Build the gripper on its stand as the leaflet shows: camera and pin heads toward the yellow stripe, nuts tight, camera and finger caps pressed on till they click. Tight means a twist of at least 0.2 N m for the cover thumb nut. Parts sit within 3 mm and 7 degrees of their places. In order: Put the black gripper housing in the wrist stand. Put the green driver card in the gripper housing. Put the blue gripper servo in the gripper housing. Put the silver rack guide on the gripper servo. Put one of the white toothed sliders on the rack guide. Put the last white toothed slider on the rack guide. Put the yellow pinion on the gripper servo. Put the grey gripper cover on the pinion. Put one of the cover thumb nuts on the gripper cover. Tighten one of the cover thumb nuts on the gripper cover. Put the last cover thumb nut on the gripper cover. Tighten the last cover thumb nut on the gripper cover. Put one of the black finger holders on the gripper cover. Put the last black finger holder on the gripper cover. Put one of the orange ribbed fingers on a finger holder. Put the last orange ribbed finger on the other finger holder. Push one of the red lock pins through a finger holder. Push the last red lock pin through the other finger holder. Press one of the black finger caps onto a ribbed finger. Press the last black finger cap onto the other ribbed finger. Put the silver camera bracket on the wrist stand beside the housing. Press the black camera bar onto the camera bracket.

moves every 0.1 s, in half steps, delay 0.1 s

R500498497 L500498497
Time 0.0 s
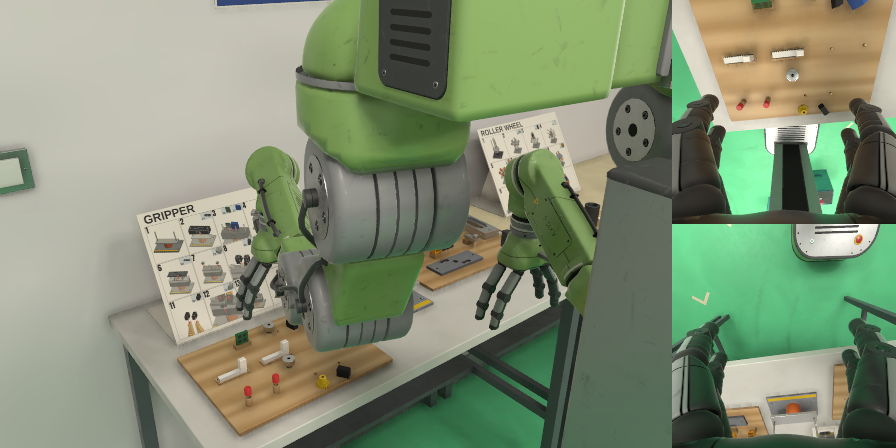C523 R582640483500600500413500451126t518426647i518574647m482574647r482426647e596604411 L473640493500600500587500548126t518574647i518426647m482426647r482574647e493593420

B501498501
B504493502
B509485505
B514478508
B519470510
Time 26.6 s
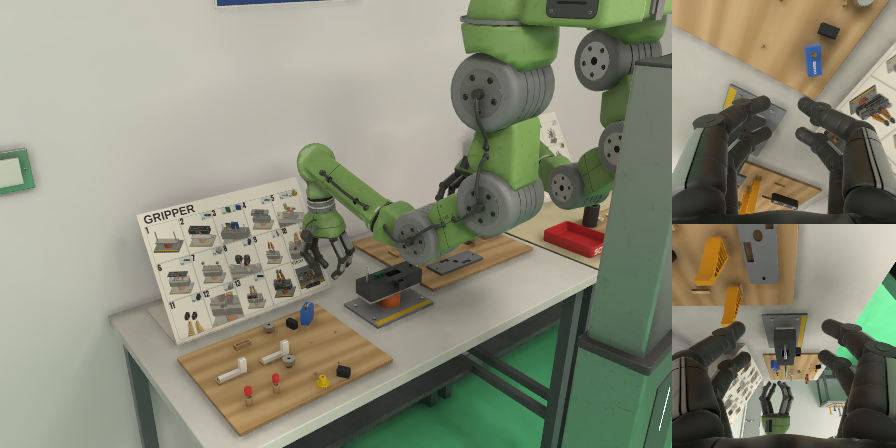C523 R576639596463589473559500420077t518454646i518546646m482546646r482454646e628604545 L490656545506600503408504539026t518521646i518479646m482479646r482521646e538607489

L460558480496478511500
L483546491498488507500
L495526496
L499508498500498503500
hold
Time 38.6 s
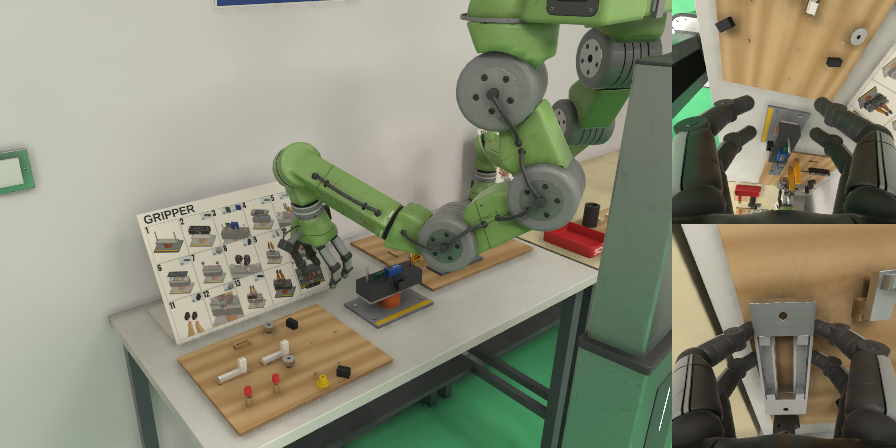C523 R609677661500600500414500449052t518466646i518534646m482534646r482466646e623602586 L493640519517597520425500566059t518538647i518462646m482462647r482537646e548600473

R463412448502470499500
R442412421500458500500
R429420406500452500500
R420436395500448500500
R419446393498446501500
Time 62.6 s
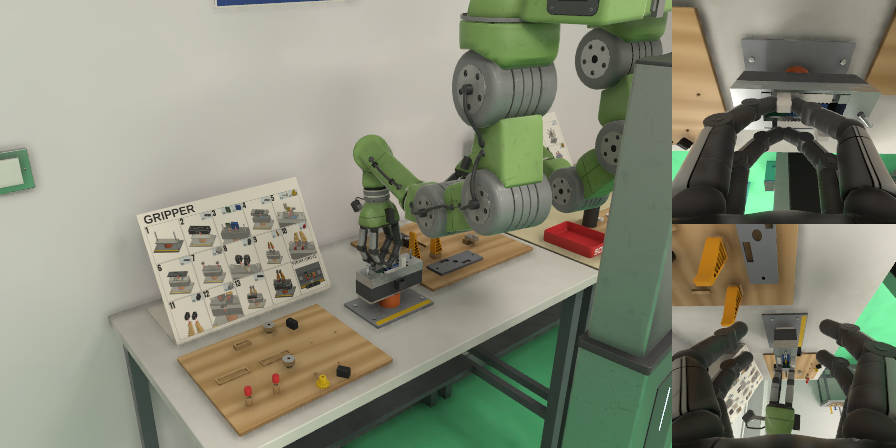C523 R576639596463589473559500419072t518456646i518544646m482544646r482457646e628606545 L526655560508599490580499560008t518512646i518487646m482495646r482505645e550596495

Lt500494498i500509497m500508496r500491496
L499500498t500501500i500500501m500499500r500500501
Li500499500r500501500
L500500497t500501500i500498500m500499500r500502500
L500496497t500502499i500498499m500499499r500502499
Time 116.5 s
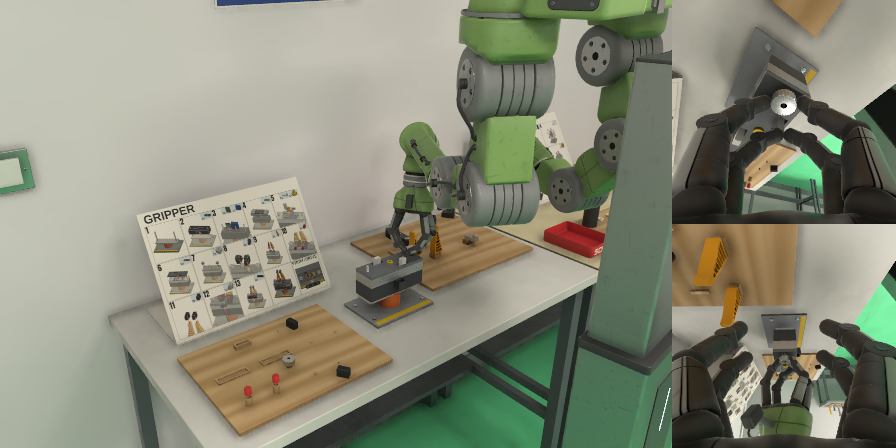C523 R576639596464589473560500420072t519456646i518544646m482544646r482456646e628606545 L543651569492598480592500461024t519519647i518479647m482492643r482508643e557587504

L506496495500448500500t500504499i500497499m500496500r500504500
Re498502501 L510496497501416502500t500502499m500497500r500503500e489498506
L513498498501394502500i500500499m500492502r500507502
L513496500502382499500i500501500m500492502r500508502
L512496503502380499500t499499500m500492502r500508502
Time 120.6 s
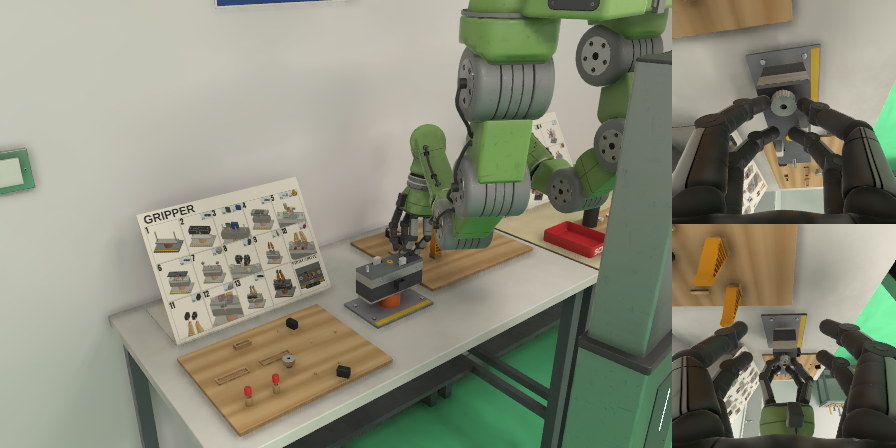C523 R576640596464589473560500420072t519456646i518544646m482544646r482456646e628606545 L541652571481598490545500411022t518519646i518480647m482490646r482510646e558607502

L498498504500556500500t500468483i500543473m500538472r500462472
L499498506502588499500t500465479i500546468m500537470r500462470
L500498510502610499500t500465479i500547468m500537470
L504498512502618499500m500537471
L506496511501622502500
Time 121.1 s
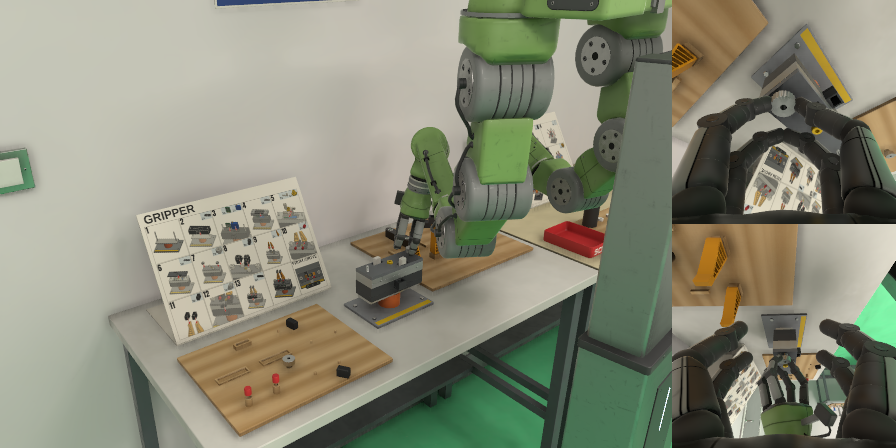C523 R576639596464589473560500420072t519456646i518544646m482544646r482456646e628606545 L540652574481598506469500405018t518516646i518482646m482496643r482505643e559609496

L510498510500622500500
L512498509500622500500
L514498505502622499500
L516498501502624499500
L516498498500624500500
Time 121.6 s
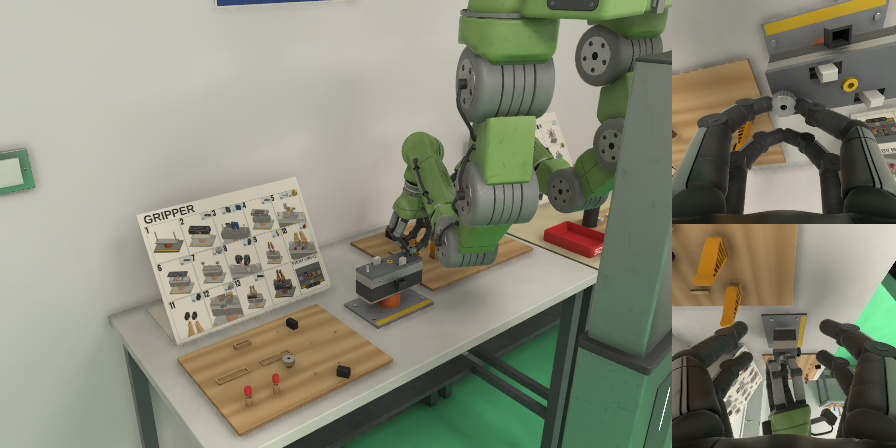C523 R576639596464589473560500420072t519456646i518544646m482544646r482456646e628606545 L543652577496598521401500483018t518516646i518482646m482496643r482505643e558610490

L516498495500622500500
L516498491500622500500
L514498489499622498500
L512498486499622498500
L509498483500622500500
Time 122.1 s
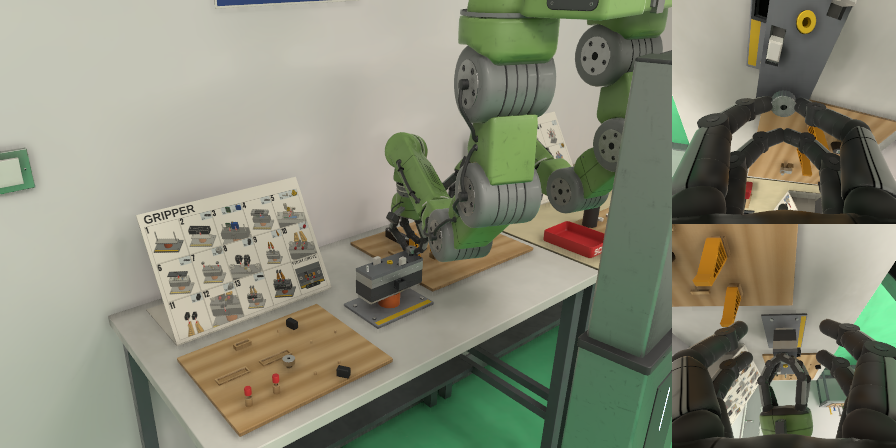C523 R576640596464589473559500420072t519456646i518544646m482544646r482456646e628606545 L547652576517598513439500579018t518516646i518483646m482496643r482505643e555606494

L507498482500622500500
L503498480500624500500
L500498480500624500500
L497498482500622500500
L492498483498622501500
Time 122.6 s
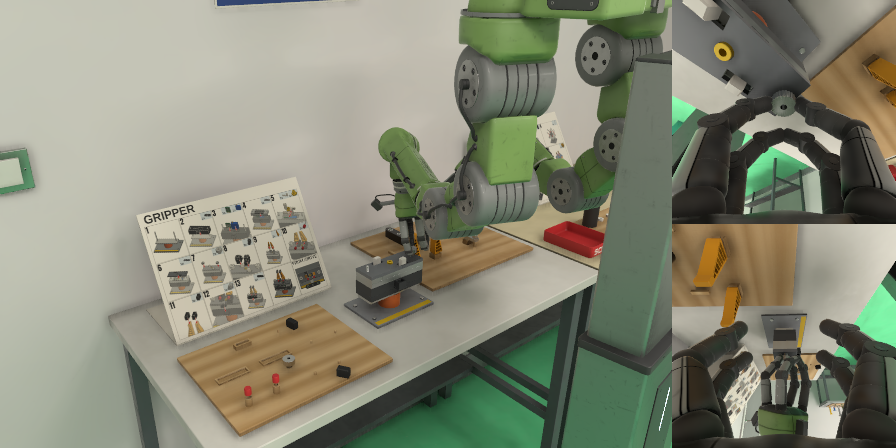C523 R576640596464589473559500420072t519456646i518544646m482544646r482456646e628606545 L548652571519598491542500591018t518516646i518482646m482496643r482505643e553598501

L491498484500620500500
L490498487500602500500
L491498492501578502500
L494498495501544502500
L496498495500518500500
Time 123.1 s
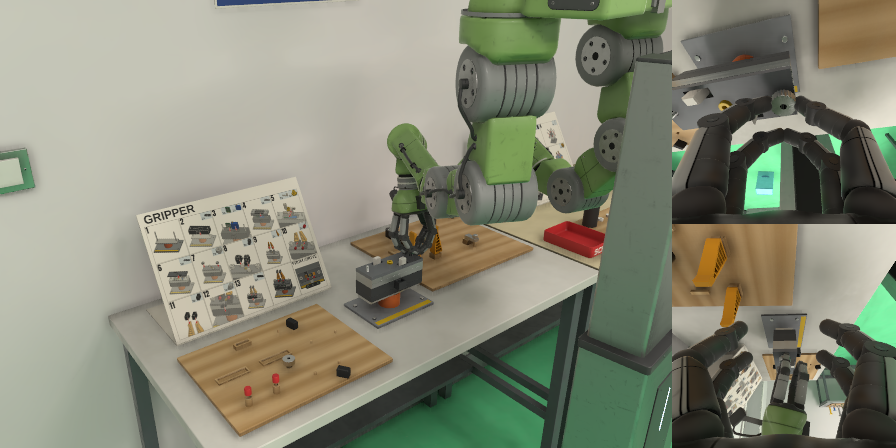C523 R576640596464589473560500420072t519456646i518544646m482544646r482456646e628606545 L546652569507598481594500535018t519516646i518482646m482496643r482505643e555592505

hold
hold
L500498493500514500500
L498498491500524500500
L498498491500520500500
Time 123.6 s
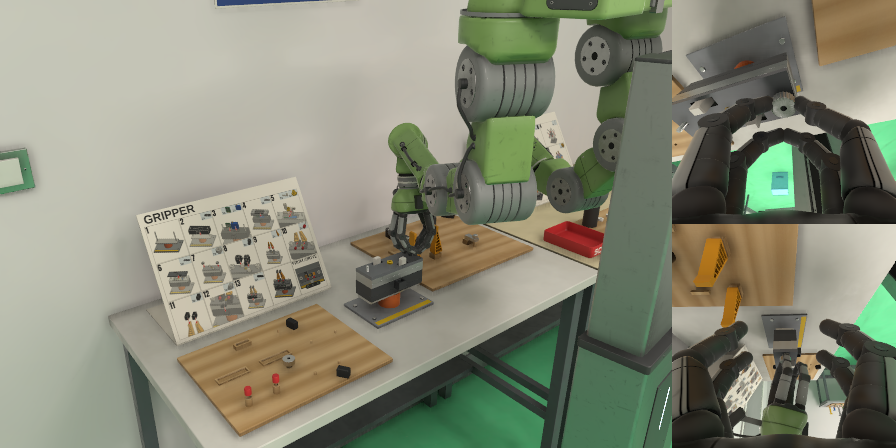C523 R576640597464589473559500420072t519456646i518544646m482544646r482456646e628606545 L545652569505598480597500525017t519516646i518483646m482496643r482505643e555591505

hold
hold
L498498491500514500500
L497498492500524500500
L498498491500520500500
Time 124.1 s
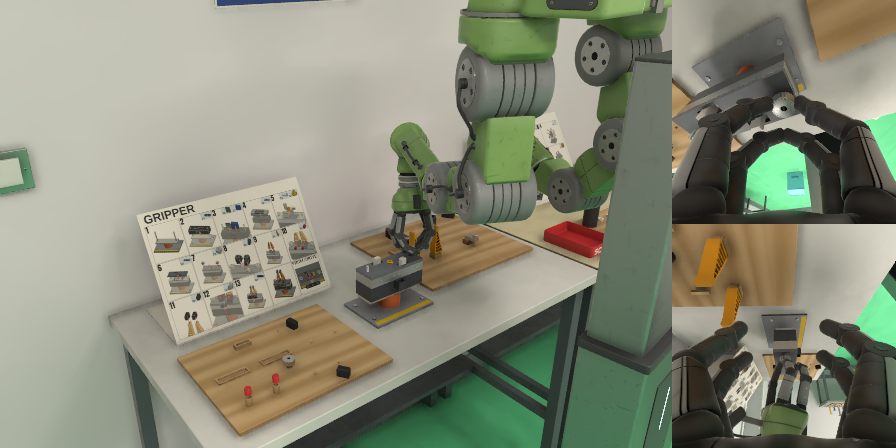C523 R576640597464589473559500420072t519456646i518544646m482544646r482456646e628606545 L545652570503598479599500513017t520516646i518483646m482496643r482505643e555590506

hold
Li501546468
Li502546468
Lt498474486i501537478m500530480r500471480
Lt499490497i501514495m500511495r500489495
Lt500501500i500500501m500500501r500500501
Lt500501500i500499500m500499500r500501500
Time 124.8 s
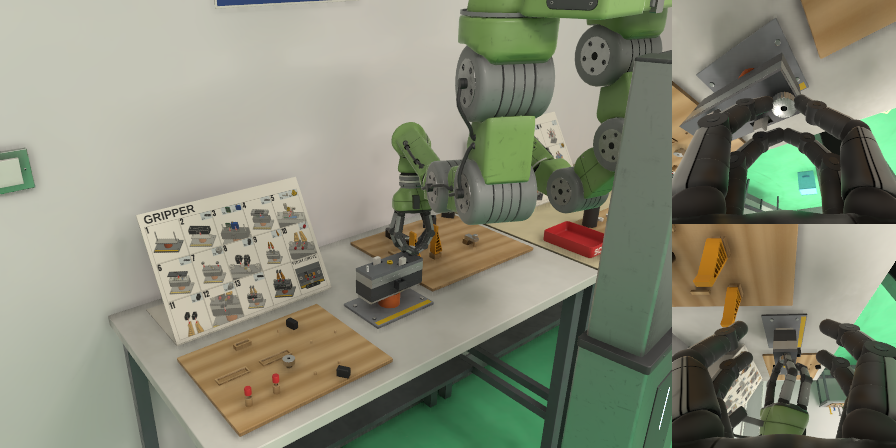C523 R576640596464589473560500420072t519456646i518544646m482544646r482456646e628606545 L545651569502598479600500510020t521517646i518481647m482494644r482506644e555590505

L500498493t500501499i500499499m500499499r500501499
Lt500501499i500499499m500499499r500501499
Lt499505499i500495499m500493500r500507500
Lt498512500i500489500m500482502r500518502
Lt498512501m500480503r500519503
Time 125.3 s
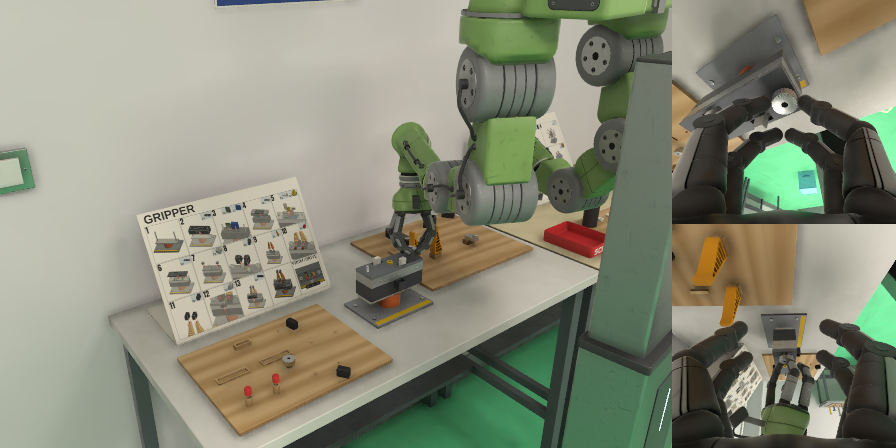C523 R576640596464589473560500420072t519456646i518544646m482544646r482456646e628606545 L544651569502598479600500510033t520525646i518476646m482486644r482514644e555590505

Lt499506501i500494500m500485502r500515502
L500496497i500498500m500492501r500508501
L499478496501498502500t500499500m500496500
L494458492502492503500
L477454477503468508500r500501500
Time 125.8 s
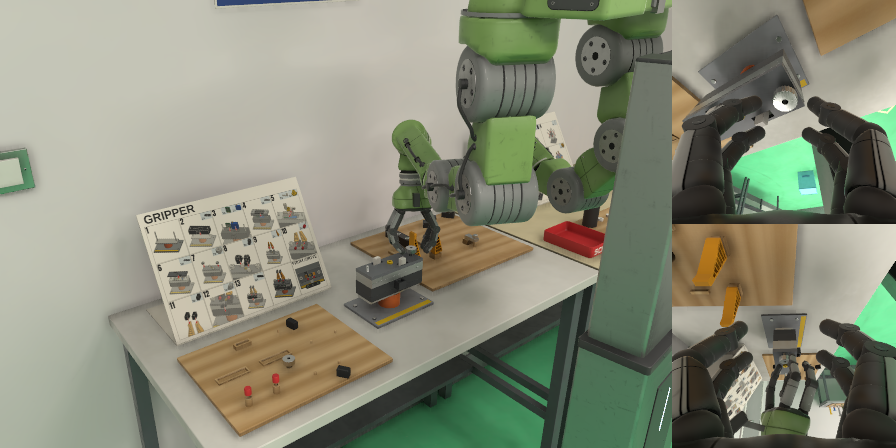C523 R576640596464589473560500420072t519456646i518544646m482544646r482456646e628606545 L544647568501598480599501512045t519531646i518470646m482471646r482529646e555588504

L457464457502442513500
L437482437506416518500
L423498425507400522500
L421510422509390521500e495530431
L426516426509388521500e498530438
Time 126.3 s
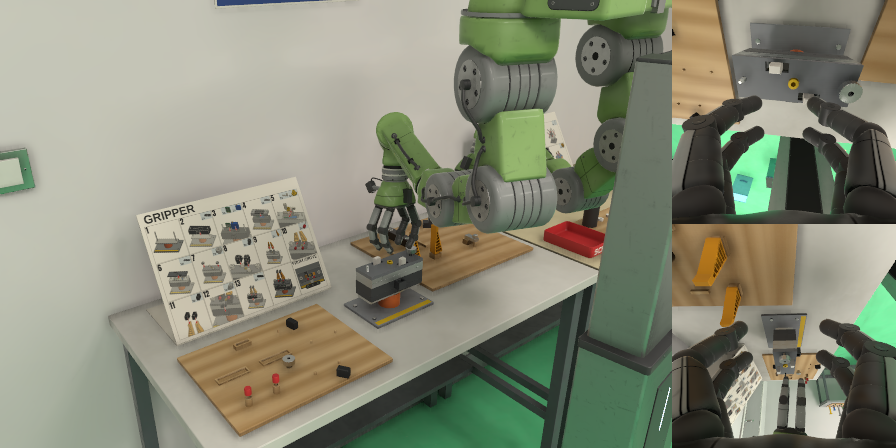C523 R576639596464589473560500420072t519456646i518544646m482544646r482456646e628606545 L528643554499599487565511576044t519530646i518470646m482470646r482529646e553592490

L428520429510388520500
L431520432511390517500
L432520434512390516500
L433522435514388515500
L432522434514388512500
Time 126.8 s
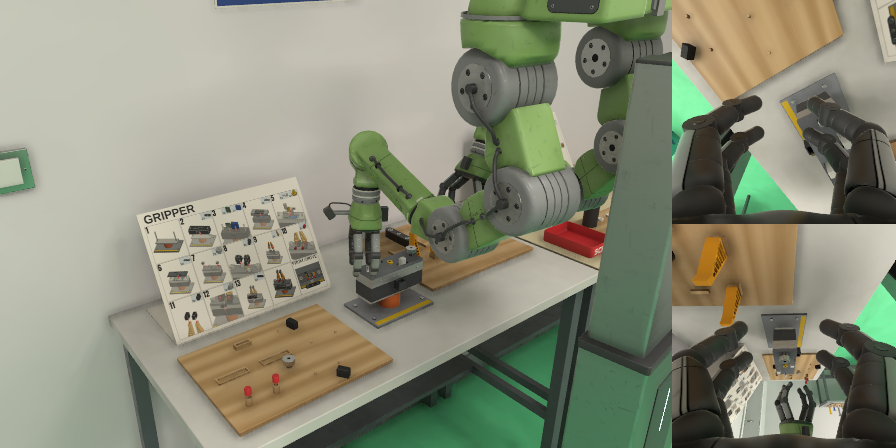C523 R576639596464589473560500420072t519456646i518544646m482544646r482456646e628607545 L510649537494600495470503595044t519530646i518470646m482470646r482529646e554602477

L435522434517390509500
L435526434518390507500
L436528436518390507500
L434530437518388504500
L433534435520388503500
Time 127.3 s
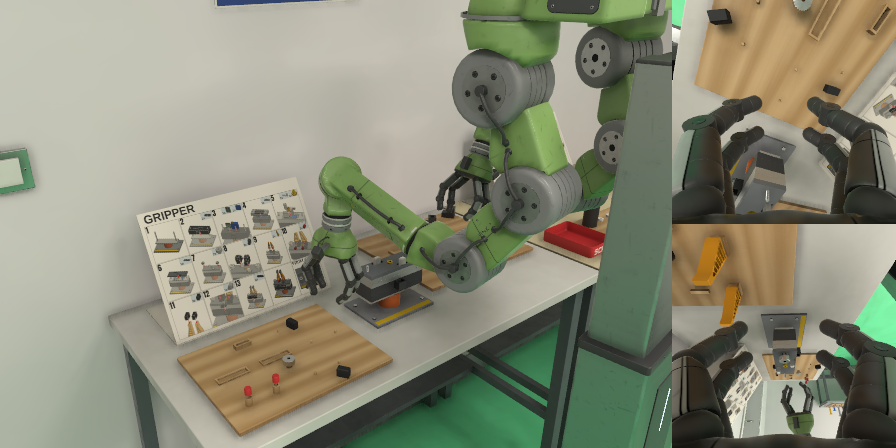C523 R576639596464589473560500420072t519456646i518544646m482544646r482456646e628607545 L493655521490599503404489527044t519530646i518470646m482470646r482529646e556611470

L432540434521390501500
L432546434523392500500
L433552435523396497500
L438554439522404496500
L455548454516426498500
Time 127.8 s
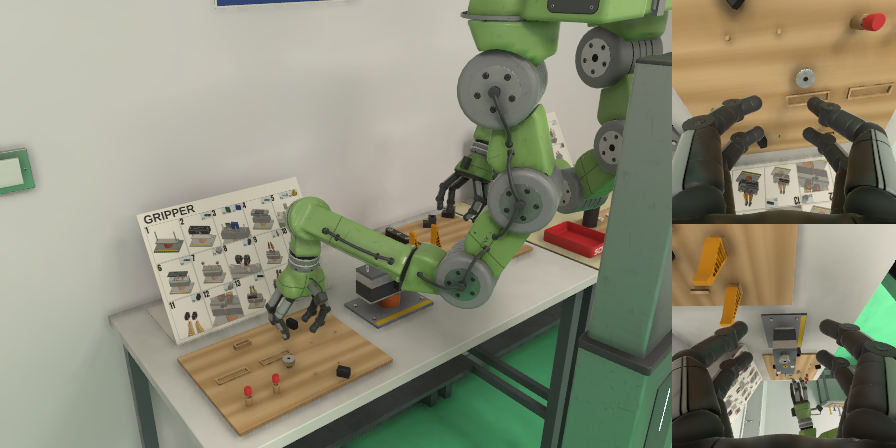C523 R576639596464589473559500420072t519456646i518544646m482544646r482456646e628607545 L475668505486598512422496437044t519530646i518470646m482470646r482529646e554616469

L473538471510454497500
L490522487504478499500
hold
L503500500
hold
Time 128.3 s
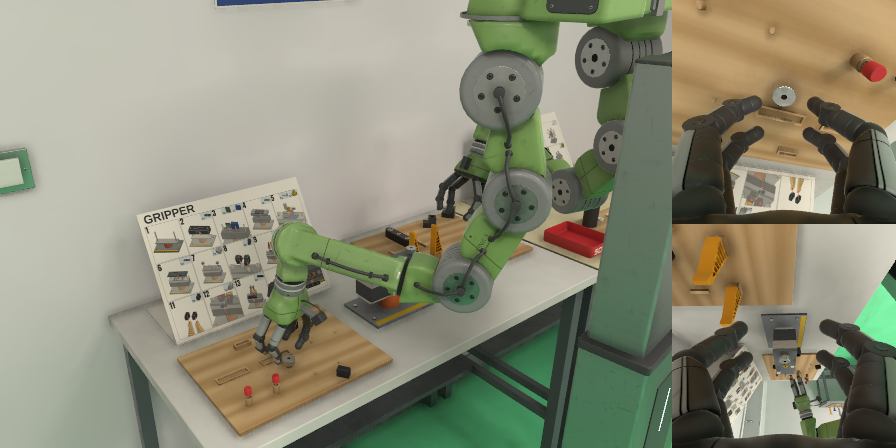C523 R576639596464589473560500420072t519456646i518544646m482544646r482456646e628607545 L471673502484598513438500422044t519530646i518470646m482470646r482529646e554617468

L502502499t500498500i500502500m500502500r500498500
L502512499t500492500i500508500m500508500r500492500
L503520500t500488500i500511500m500511500r500489500
L501522502t500488500i500511500m500511500r500489500
L502518499t500490500i500511500m500510500r500490500
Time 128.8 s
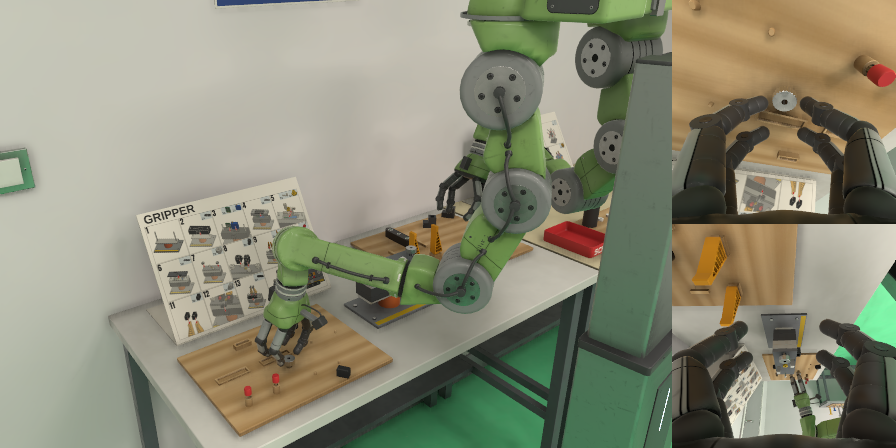C523 R576639596464589473560500420072t519456646i518544646m482544646r482456646e628607545 L471677502484598513438500422024t519519646i518479646m482480646r482520646e554617469

L502512499t500497499i500505499m500505499r500495499
L502506499501500502500t500493496i500512495m500509496r500491496
L502502499t500488494i500519492m500515493r500485493
hold
Lt500486495i500519492m500509496r500491496
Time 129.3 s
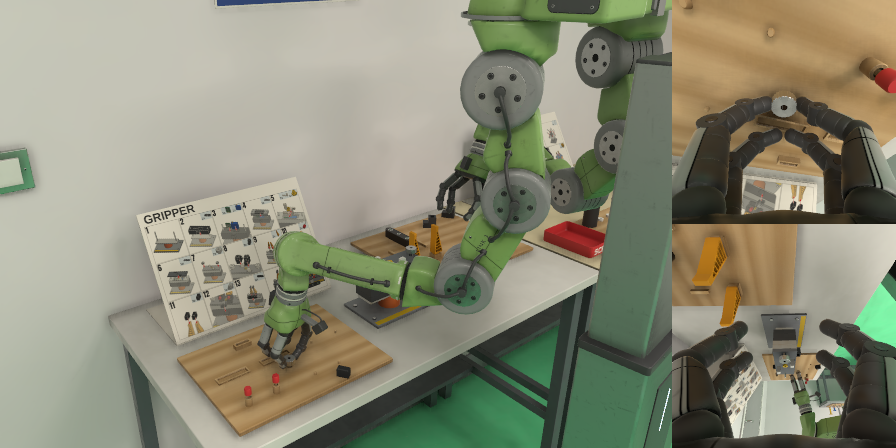C523 R576639596464589473560500420072t519456646i518544646m482544646r482456646e628607545 L471678502483598513438500422020t519517646i518482646m482494642r482506642e554617468

Li500519493
Lm500506498
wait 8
L504482502500498500500
L510464507499492498500
L525450526499472496500
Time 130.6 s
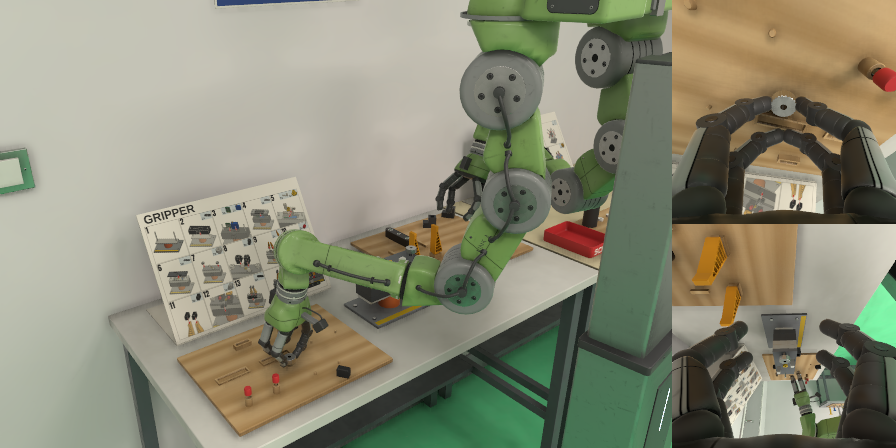C523 R576639596464589473560500420072t519456646i518544646m482544646r482456646e628607545 L472675503483598513439500421019t519517646i518481646m482494642r482506642e554617468

L545446546500446490500
L562440566499420488500
L574436577499402488500
L577436582497392490500
L576440580498390491500
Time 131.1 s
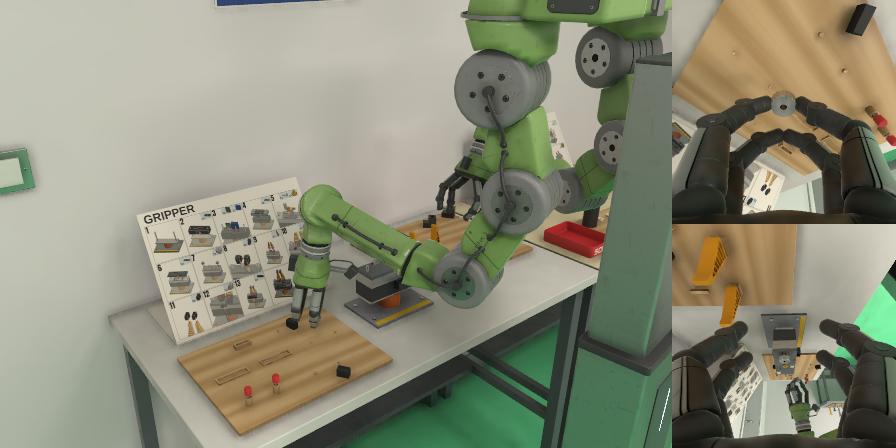C523 R576639596464589473560500420072t519456646i518544646m482544646r482456646e628607545 L487660518487599501505501400019t519517646i518481646m482494642r482506642e555615471

L575440581496390495500
L575442581495390496500
L577444585493390500500
L579448583492394503500
L574460577492410506500
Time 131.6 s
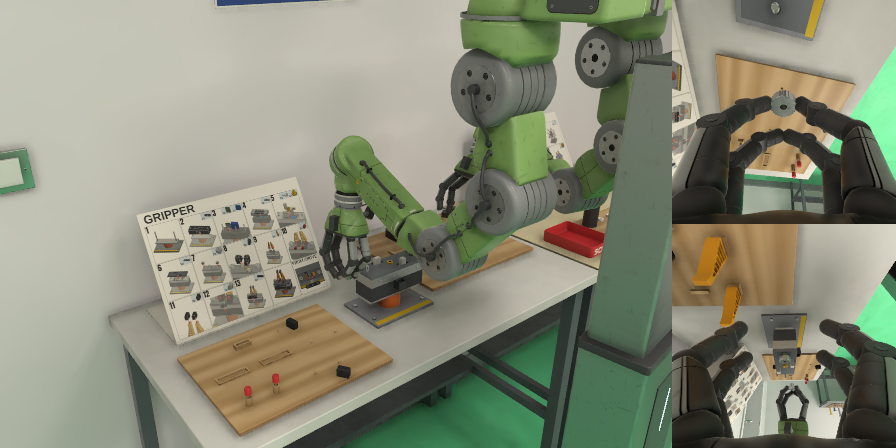C523 R576639596464589473560500420072t519456646i518544646m482544646r482456646e628607545 L506646539493599485585498447019t519517646i518481646m482494642r482506642e550606485

L564476562492428506500
L542502541496450505500
L521518521500470503500
L508518507500486500500
Lt500488496i500520492
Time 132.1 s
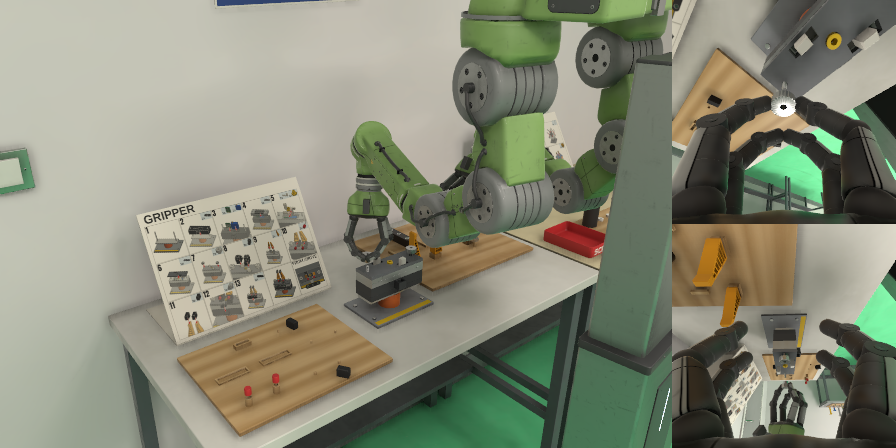C523 R576639596464589473560500420072t519456646i518544646m482544646r482456646e628607545 L516646549496598479599500485019t519517646i518481646m482494642r482506642e549600493

hold
hold
hold
L502502499
L502506499
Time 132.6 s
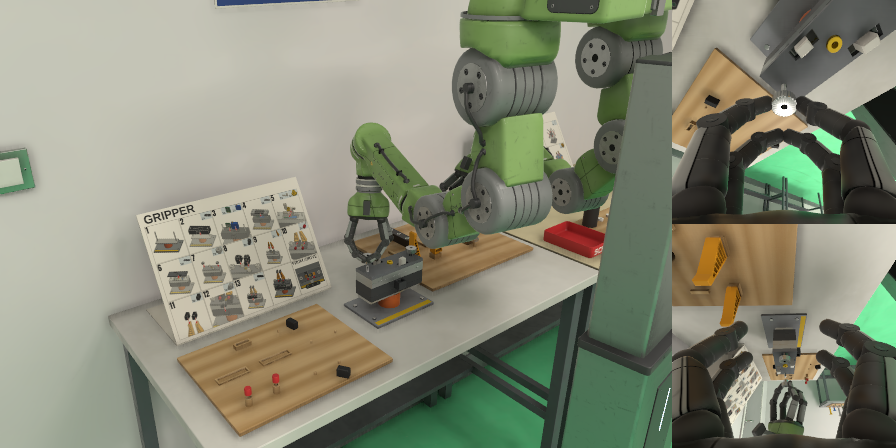C523 R576639596464589473560500420072t519456646i518544646m482544646r482456646e628607545 L516647548497598479599500485019t519517647i518482646m482494642r482506642e549600493

L502510499
L502510499
L500510497
L500510497
L500512497
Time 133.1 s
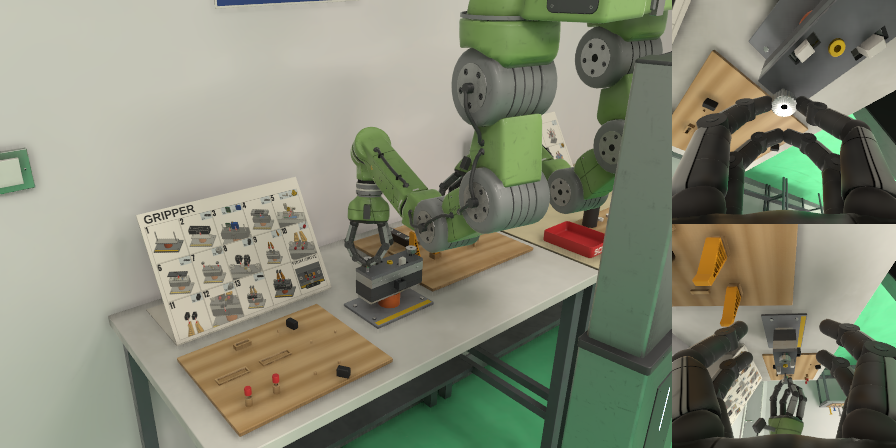C523 R576639596464589473560500420072t519456646i518544646m482544646r482456646e628607545 L516649549497598479599500485019t519517647i518482646m482494642r482506642e549603492

L502510499
hold
hold
L498500497502526499500
L494500499502554499500
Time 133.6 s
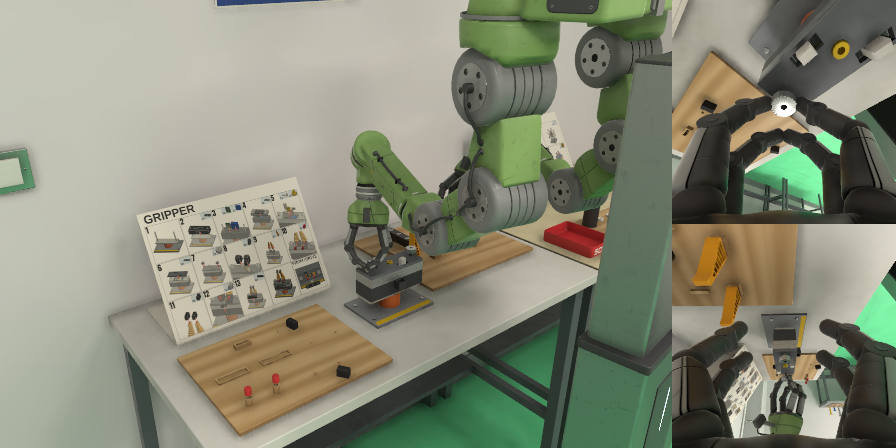C523 R576639596464589473560500420072t519456646i518544646m482544646r482456646e628607545 L516651549496598480598500479019t519517646i518482646m482494642r482506642e550604492

L491500502500584500500e512502486
L491500504501604502500e514502479
L490500507501614502500e515504473
Re500502500 L492500509500618500500e515506471
L496500511500618500500e513506470
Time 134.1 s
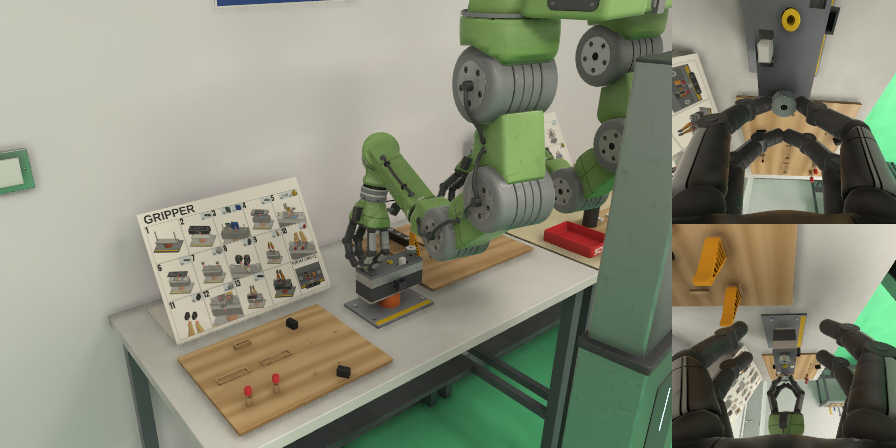C523 R576639596464589473559500420072t519456646i518544646m482544646r482456646e628606545 L513651551482598491545500410019t519517646i518482646m482494642r482506642e553605487

L498500511500616500500
L501500512501616502500
L504500512501616502500
L507500510500616500500
L509500508500618500500t500486494
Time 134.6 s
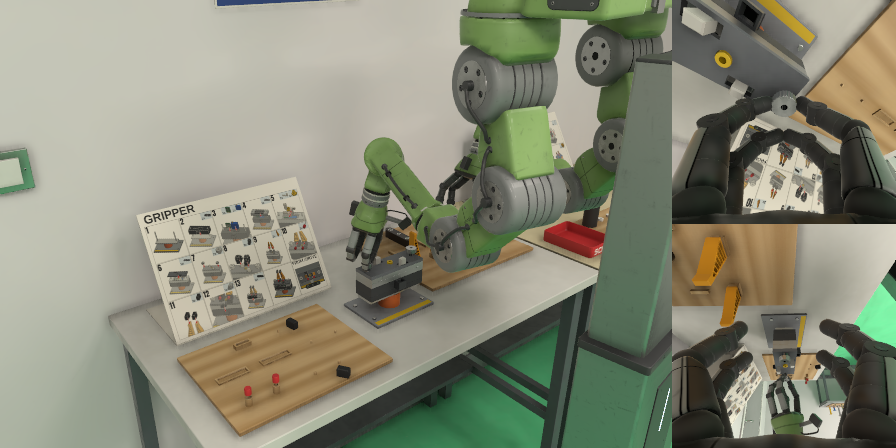C523 R576639596464589473560500420072t519456646i518544646m482544646r482456646e628606545 L513651555482598511446500416019t519517647i518482646m482494642r482506642e555606479

L510502507500618500500
L514500505500618500500
L514500502500616500500
L514500499502616499500
L515500496500616500500
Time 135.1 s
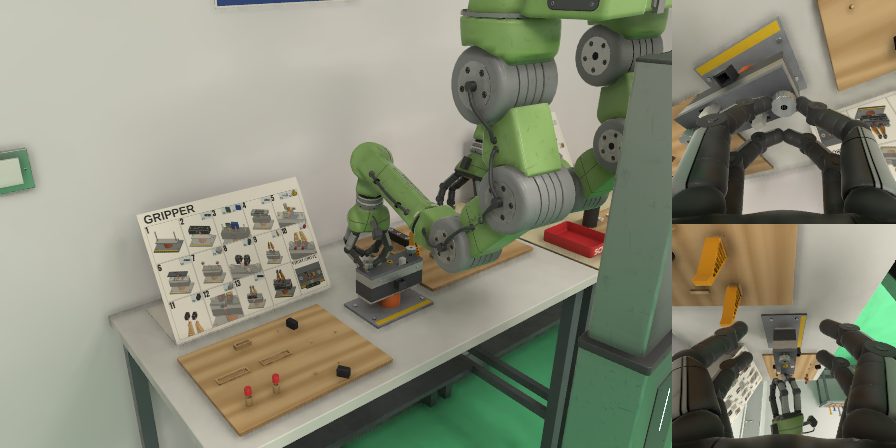C523 R576639596464589473560500420072t519456646i518544646m482544646r482456646e628606545 L517651557501598521400500504019t519517646i518482646m482494642r482506642e554604478

L515500493500616500500
L513500490500616500500
L512500489500618500500
L509500486500618500500
L508500484500618500500
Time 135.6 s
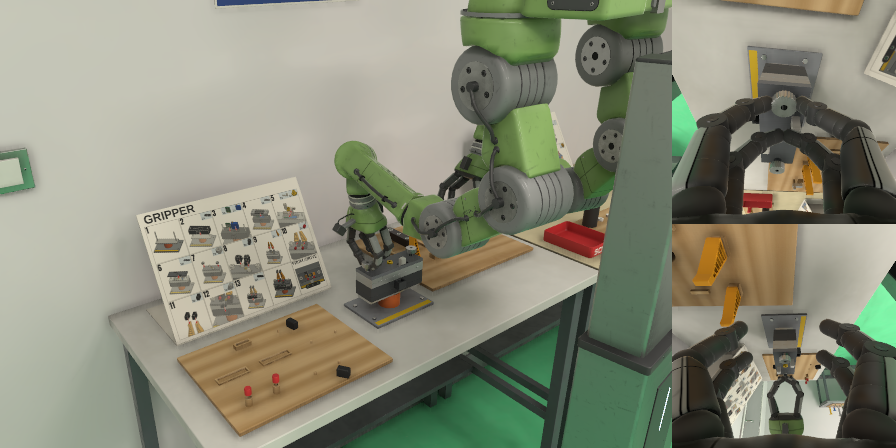C523 R576639596464589473559500420072t519456646i518544646m482544646r482456646e628606545 L520651555518598510453500588019t519517646i518482646m482494642r482506642e550598484

L503500485500618500500
L501500484500616500500
L498500484500618500500
L495500484500618500500
L492500486500618500500
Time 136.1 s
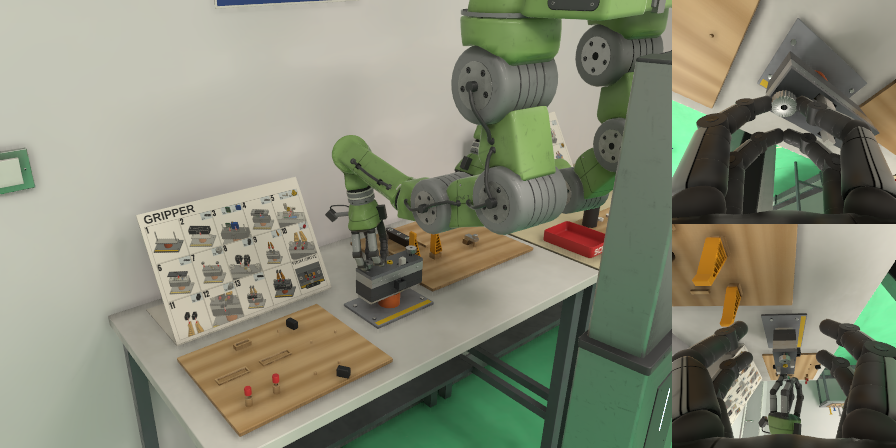C523 R576639596464589473560500420072t519456646i518544646m482544646r482456646e628606545 L520651551517598489553500585019t519517646i518482646m482494642r482506642e548590490

L490500487500618500500
L488500491500616500500
L488500494500614500500
L489500496500596500500
L492500496500574500500e508502497
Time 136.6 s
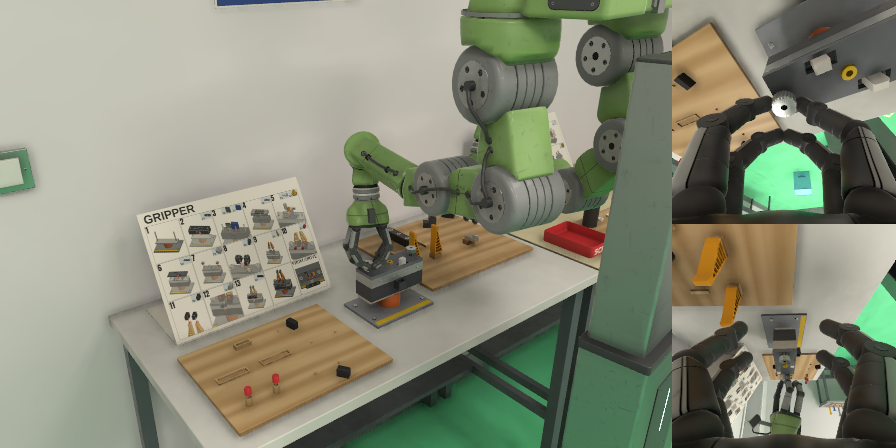C523 R576639596464589473560500420072t519456646i518544646m482544646r482456646e628606545 L517651549500598480600500503019t519517646i518482646m482494642r482506642e549584492

L496500498500540500500
L499500498500514500500
L500500497500502500500
hold
Lt500490496i500514495m500505498r500495498
Lt500497499i500505499m500502500r500498500
L500498497t500501500i500499500m500499500r500501500
Lt500501500i500499500m500499500r500501500
L502498499500496500500t500502500i500499500m500498500r500502500
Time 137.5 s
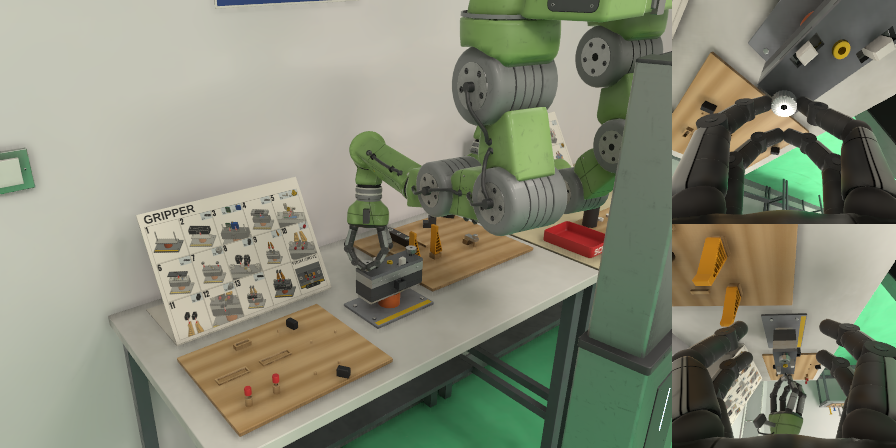C523 R576639596464589473560500420072t519456646i518544646m482544646r482456646e628607545 L516651549497598480599500485022t519519646i518480646m482493643r482507642e550584491

L503496498500474500500t500502500i500498500m500497500r500502500
L506494498500446500500t500502500
L510494500500414500500t500501500m500497500r500503500
L514494502500392500500i500501500m500493502r500507502
L514496505500380500500i500501500m500491503r500509503
